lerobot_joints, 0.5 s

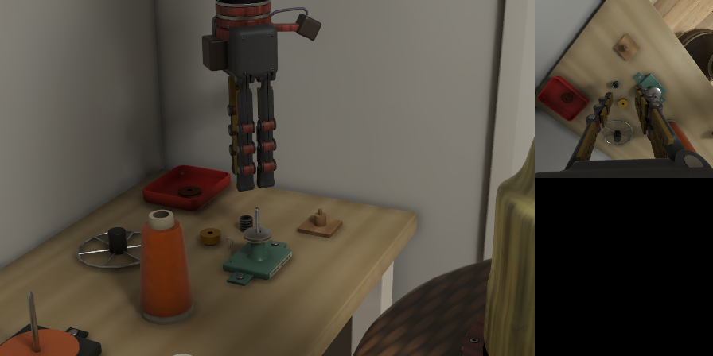R joints 30 31 29 79 0 42 -90, 586 -315 99, 0 0 -100, -87 49 0, 42. Torso joints 261. Base. Camera -81 457 496, 59 -71 -38, -78 -63 -1
{"j1.pos": 29.5, "j2.pos": 30.8, "j3.pos": 28.9, "j4.pos": 78.6, "j5.pos": 0.0, "j6.pos": 41.5, "j7.pos": -90.2, "grip.pos": 32, "t1.pos": 260.5, "forward.pos": 0.0, "left.pos": 0.0, "turn_left.pos": 0.0}

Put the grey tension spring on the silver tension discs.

{"j1.pos": 29.9, "j2.pos": 37.0, "j3.pos": 29.1, "j4.pos": 74.1, "j5.pos": -0.1, "j6.pos": 39.3, "j7.pos": -90.5, "grip.pos": 32, "t1.pos": 260.6, "forward.pos": 0.0, "left.pos": 0.0, "turn_left.pos": 0.0}
